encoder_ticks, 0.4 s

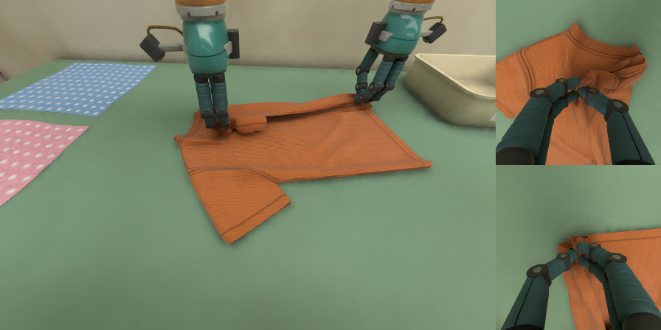R joints 82 49 -84 64 -87 72 28, 573 -261 34, 1 0 -100, -100 -8 -1, 0, tips 0 -9 146, 12 5 147, -12 5 147. L joints 95 36 -97 89 -87 66 75, 464 54 45, 0 0 -100, 100 7 0, 0, tips 0 7 147, 12 -6 147, -12 -5 148. Torso joints 482. Base. Head 0 49. Camera 186 0 235, 66 0 -75, 0 -100 0
2982,2603,1088,2781,1059,2866,2362,0,0,-9,146,12,5,147,-12,5,147,3133,2460,945,3058,1060,2796,2899,0,0,7,147,12,-6,147,-12,-5,148,482,0,0,2048,2049,2603

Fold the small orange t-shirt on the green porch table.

2979,2614,1087,2802,1055,2863,2373,0,0,16,133,12,-12,138,-12,-14,138,3131,2464,940,3080,1051,2790,2918,0,0,-17,133,12,11,138,-12,13,138,482,0,0,2048,2048,2603
